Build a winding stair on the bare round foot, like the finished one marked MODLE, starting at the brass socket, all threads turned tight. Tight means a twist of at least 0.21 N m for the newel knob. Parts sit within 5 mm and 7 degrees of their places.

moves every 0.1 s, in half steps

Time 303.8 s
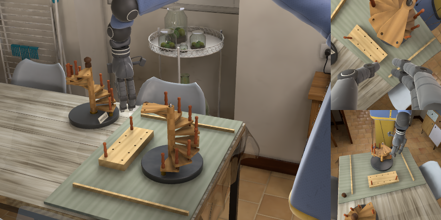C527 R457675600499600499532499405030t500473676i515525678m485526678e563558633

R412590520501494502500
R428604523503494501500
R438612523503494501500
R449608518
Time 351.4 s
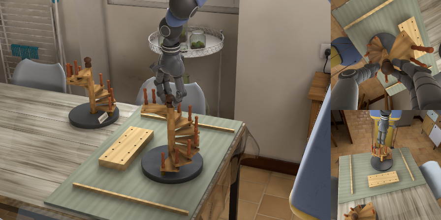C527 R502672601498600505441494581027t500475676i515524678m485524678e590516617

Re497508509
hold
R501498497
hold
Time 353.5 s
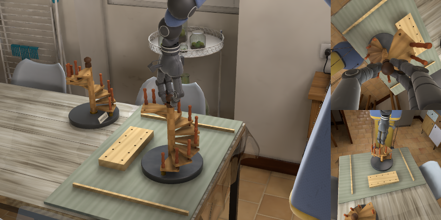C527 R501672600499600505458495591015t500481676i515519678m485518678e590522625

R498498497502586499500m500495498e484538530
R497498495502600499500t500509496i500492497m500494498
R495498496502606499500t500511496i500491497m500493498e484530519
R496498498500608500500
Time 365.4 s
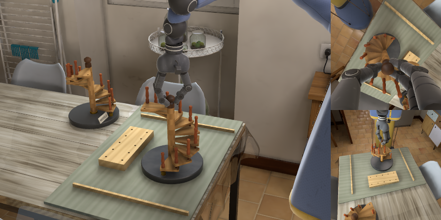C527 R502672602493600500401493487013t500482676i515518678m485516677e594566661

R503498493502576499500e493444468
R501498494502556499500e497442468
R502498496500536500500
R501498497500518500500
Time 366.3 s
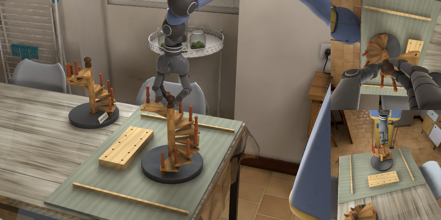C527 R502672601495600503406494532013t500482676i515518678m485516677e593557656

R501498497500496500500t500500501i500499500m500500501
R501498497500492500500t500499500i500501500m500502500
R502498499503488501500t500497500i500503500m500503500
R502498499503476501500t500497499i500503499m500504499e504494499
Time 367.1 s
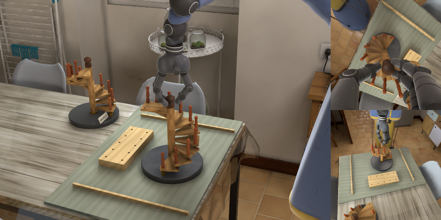C527 R502672602493600501401494486023t500477676i515524678m485521677e596555656

R498496501500404500500e512488499
R497498499500402500500t500499500
R497496499500402500500m500501500e505488497
R496496501500404500500t500498500
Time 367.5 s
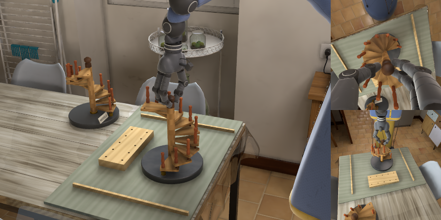C527 R501672602494600496434493425025t500476676i515524678m485523677e597552655

R497496499501402502500t500499501m500501501e499482488
R496498498501402502500
R497496495500402500500e489480481
R495498496500402500500
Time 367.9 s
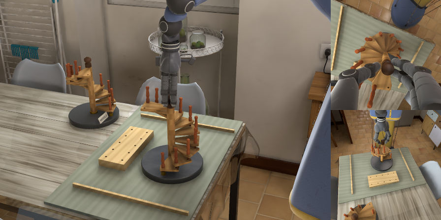C527 R501672602498600493499493400026t500475677i515524678m485524678e596548652

R495498496500402500500e484474472
R497498495500402500500
R498496494501400502500
R498496494501400502500e481468462
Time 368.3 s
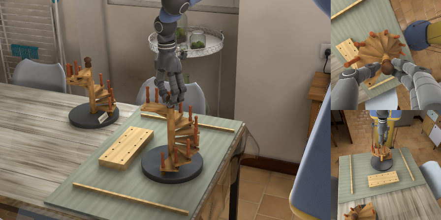C527 R500672602502600493565493425026t500475677i515524678m485524678e593542646

R498498494501400502500
R497496492500400500500
R500498493502398499500e480466453
R501496494501396502500
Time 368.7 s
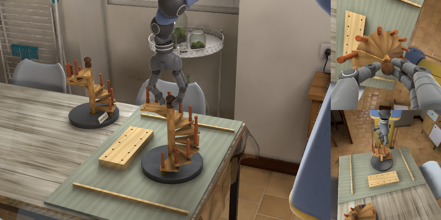C527 R500672601506600496597493478026t500475677i515524678m485524678e588534636

R503498493501392502500e485462450
R503496493500392500500
R502496492500396500500
R503498493501394502500e494468456
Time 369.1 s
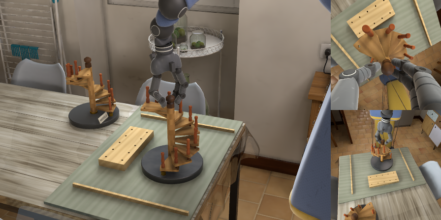C527 R500672600506600501579494561026t500475677i515524678m485524678e586526626

R505498497501394502500
R507496495500394500500
R505496497500396500500e501470463
R505498497500396500500
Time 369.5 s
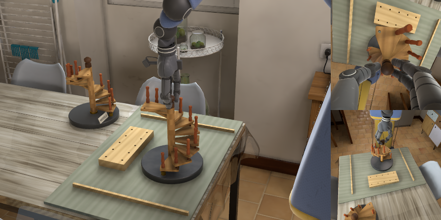C527 R501672600503600505515495599026t500475677i515524678m485524678e586518617

R505496497501396502500
R504498499501408502500e511502512
R504496499500426500500e513528551
R503500501500450500500e510536556
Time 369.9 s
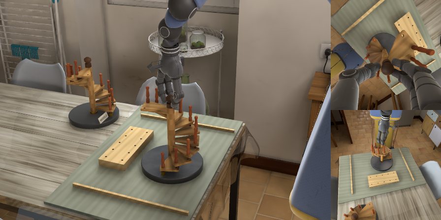C527 R501672600499600506455494589026t500475677i515524678m485524678e589517618

R500498500500470500500e505524535
R499498496500486500500
hold
hold
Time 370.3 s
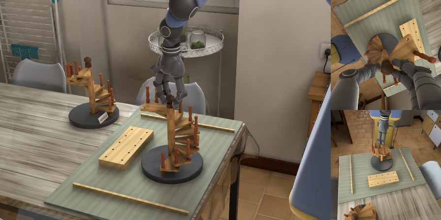C527 R501672601498600505439494579026t500475677i515524678m485524678e590520622

hold
Rt500504500i500497500m500496500
Rt500506500i500496500m500495500
Ri500496500m500495500
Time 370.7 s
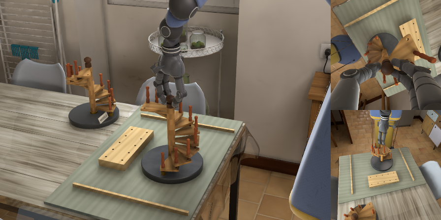C527 R502672601498600505439494579021t500478677i515522678m485521678e590520622

Rt500501500i500496500m500495500
Ri500495500m500495500
Rt500506498i500498499m500497499
Rt500516494i500492497m500491496
R502498496t500524490i500486494m500485494
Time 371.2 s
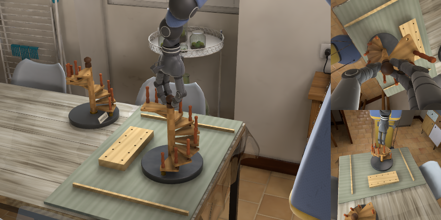C527 R502672601498600505439494579015t500480677i515519678m485517678e590520622

Rt500525489i500483493m500483493
R501498497502514499500i500482493m500483493
R498498497502532499500e492528530
R498498497500554500500e492548552
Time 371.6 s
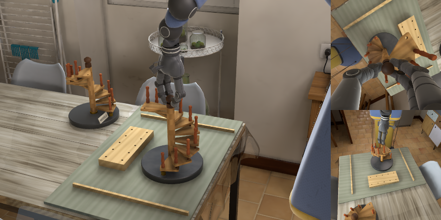C527 R502672600499600506445494583012t500483676i515519678m485516678e590522624

R498498497500574500500t500522490e490566567
R496498498500590500500
R495498496500600500500
R495498496502604499500
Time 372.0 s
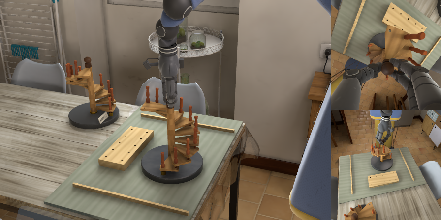C527 R501672600502600505497495600012t500483676i515518677m485516678e588533635

R496498498502604499500
R497498499502604499500t500521490i500483493m500485493
R498498501500606500500
R498498501500606500500e497540531
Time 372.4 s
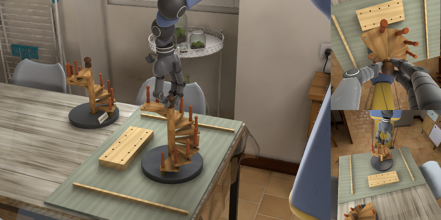C527 R500672600506600502573494568012t500483676i515518677m485516677e587541641

R498498501500604500500
R498498501502602499500
R499498503501592497500e504534527
R501498502499578498500e506522520
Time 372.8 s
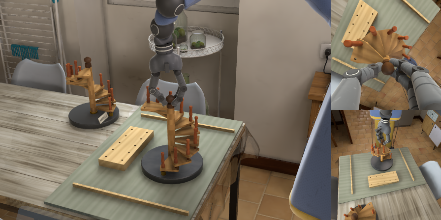C527 R500672601506600498600494503012t500483676i515518677m485516677e588548647

R501498502500562500500e508508512
R502498499500548500500t500522490i500482493m500483493
R502498499500536500500
R502498499500528500500
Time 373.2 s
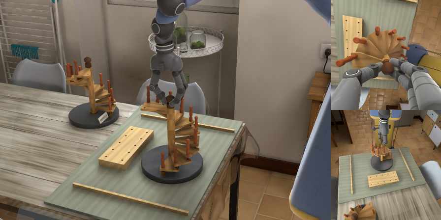C527 R500672601505600495594494465012t500483676i515518677m485516677e590550649

R502498499500524500500
R502498499500522500500
R501498497500494500500
hold
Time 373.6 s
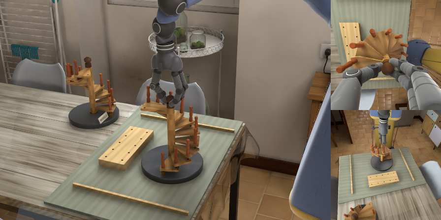C527 R500672602504600495590494457012t500483676i515518677m485517678e590551651

hold
hold
hold
R501498497500512500500
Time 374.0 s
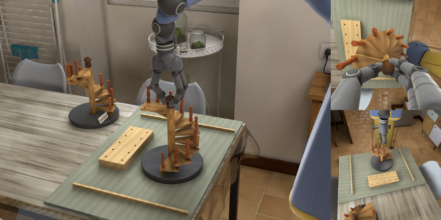C527 R500672602504600495591494460012t500483676i515518677m485516678e590551650

R502498496499526498500
R502498496499532498500t500521490i500484493m500483493
R501498497500532500500
R501498494500522500500
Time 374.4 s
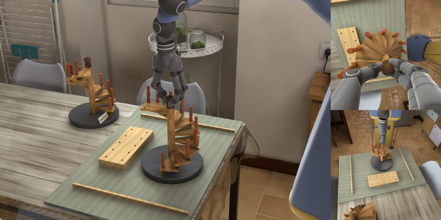C527 R500672602503600494582494443011t500483676i515516677m485517678e591553652

hold
hold
Rt500516493i500489495m500486494
R501496494t500506498i500496499m500495499
R501494494t500499500i500501500m500501500e498496497
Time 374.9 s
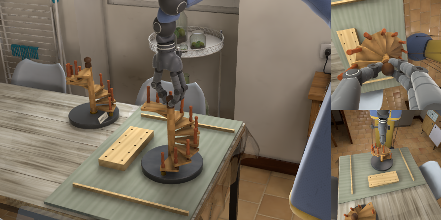C527 R500672602503600494580494440012t500483676i515516677m485518678e591553653

R500492493t500498500i500502500m500502500
R500490493t500497500i500504500m500503500
R499490496t500497500i500504500m500504500
R499488496t500488499i500513500m500512499
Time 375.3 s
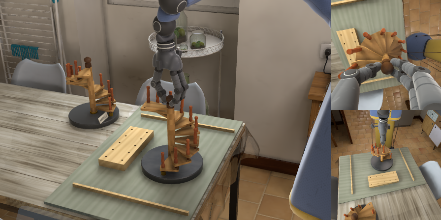C527 R500671602503600494579494439023t500477677i515522678m485522678e591552652

R499486496t500477499i500523500m500522499
R501476497t500474499i500529499m500525499
R501466497t500484500i500517500m500516500
R501454497t500494500i500506500m500506500
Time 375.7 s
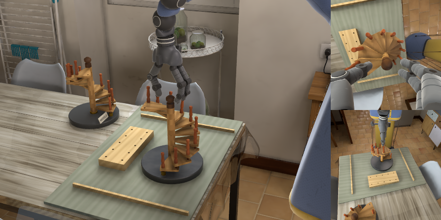C527 R500667601503600494579494439071t500453676i515547677m485545678e592550652

R505444497502498499500t500500501i500498501
R514432495504492502500
R522424492505486504500e532450483
R530418491507482503500
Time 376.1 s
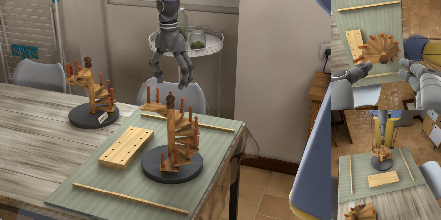C527 R502654601502600496582496443070t500453677i515546678m485546678e598542649

R530418491507480503500
R523436491504484502500e536448475
R515458494504490502500e531446467
R508478494503494501500e516466477
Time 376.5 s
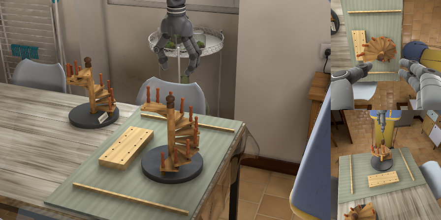C527 R507641600500600500588500453070t500453677i515545678m485546678e606530643

Re505490494
hold
hold
hold
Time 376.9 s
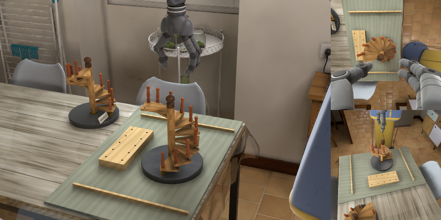C527 R508640600500600500589500454070t500453677i515545678m485546678e607528642

hold
hold
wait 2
R499498496
hold
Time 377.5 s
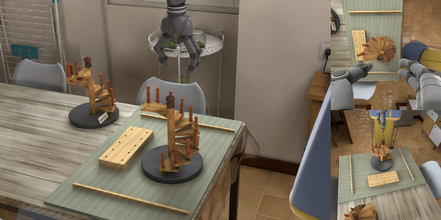C527 R508640600500600500589500454070t500453677i515545678m485546678e606528642

hold
hold
R501496497
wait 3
R514504495499498498500
R532512493498496497500
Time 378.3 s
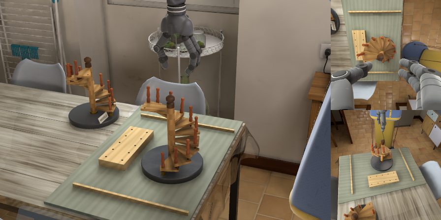C527 R508640600500600500589500454070t500453677i515545678m485546678e607528642

R560528488497492492500
R585540483495486489500
R597548482494484487500e530518530
R597552482495484486500
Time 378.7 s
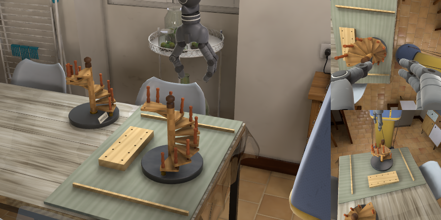C527 R522647598506600497592494461070t500453677i515545678m485546678e613531648

R572560485497488488500
R545574488496492491500
R519590492e471550525
R507602495499498498500e463556523
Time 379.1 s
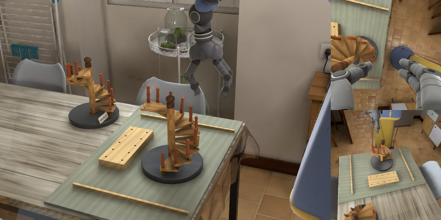C527 R535664595513599495594486468070t500453677i515545678m485546678e611538653

R501604497e458562524
R501598497e460562523
R503582498
R502560499
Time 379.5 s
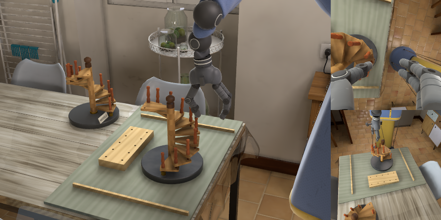C527 R535685595514599495594485469070t500453677i515545678m485546678e603550657

R499530506
R498510511
R497498514
R497494514
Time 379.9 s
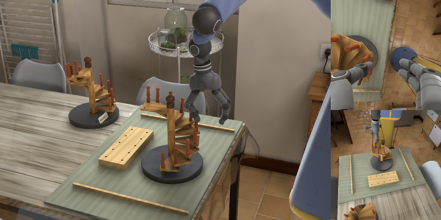C527 R535689597513599495594486469070t500453677i515545678m485546678e602553659

R499484506
R501474497
R499472503
R496476519
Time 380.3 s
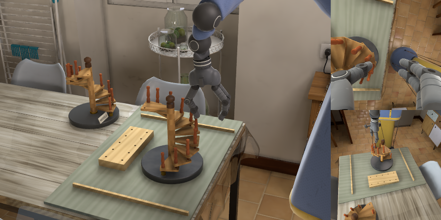C527 R535685599513599495594486469070t500453677i515545678m485546678e605551659

R493484539e519492504
R490494548
R487498538
R487498523
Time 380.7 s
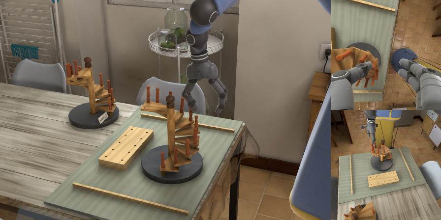C527 R533684608513599495594486469070t500453677i515545678m485546678e608550660

R487496513
R490496507
R496488501
R502478496
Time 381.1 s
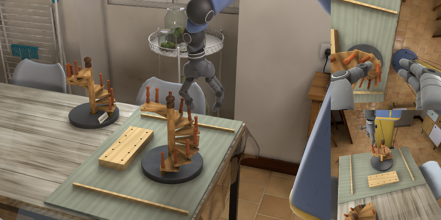C527 R531683610513599495594486469070t500453677i515545678m485546678e608550660

R500472500
R496472508
R486482522
R480492531e498498497
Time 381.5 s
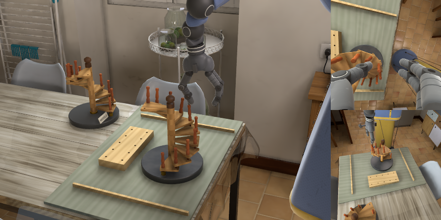C527 R530678612513599495594486469070t500453677i515545678m485546678e610548659

R479498526
R480496514
R483496504
R484498501
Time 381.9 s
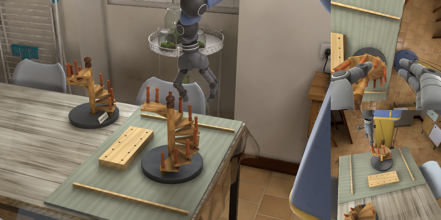C527 R526678617513599495594486469070t500453677i515545678m485546678e608548658

R484498501
R485498503
R487498502
R489496502
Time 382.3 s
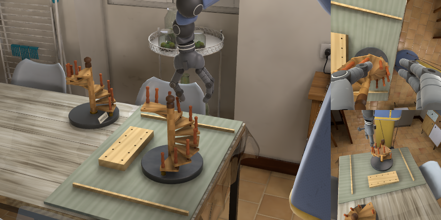C527 R522678618513599495594486469070t500453677i515545678m485546678e606548657

R494484499
R501474497
R496470501
R488474508
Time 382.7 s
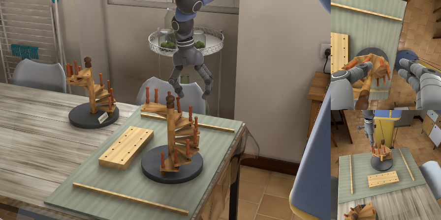C527 R522674619513599495594486469070t500453677i515545678m485546678e607547657

R475484513
R470494513
R471498508e475500488
R478498500
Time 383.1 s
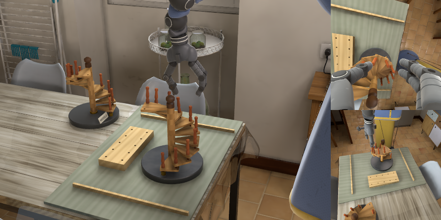C527 R516673622513599495594486469070t500453677i515545678m485546678e603546655

R483496492
R484498491
R483498492
R482498495
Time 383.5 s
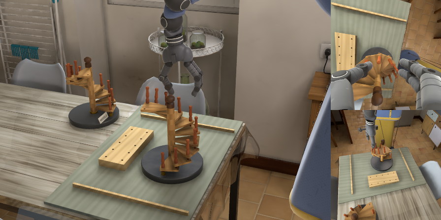C527 R512673621513599495594486469070t500453677i515545678m485546678e600546653

R484498494
R487496495
R495484496
R501474497
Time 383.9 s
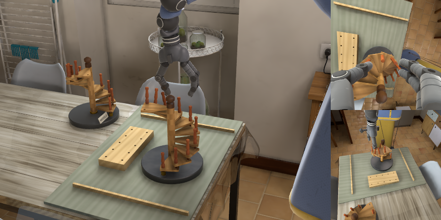C527 R510672621513599495594486469070t500453677i515545678m485546678e598546652

R494470499
R484474499
R486484497
hold
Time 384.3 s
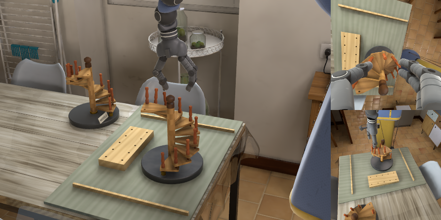C527 R508667621513599495594486469070t500453677i515545678m485546678e597543650

hold
hold
hold
hold
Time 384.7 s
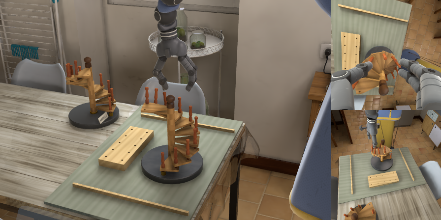C527 R508667621513599495594486469070t500453677i515545678m485546678e598543650

R485498496
R471498496
R470498492
R479498488
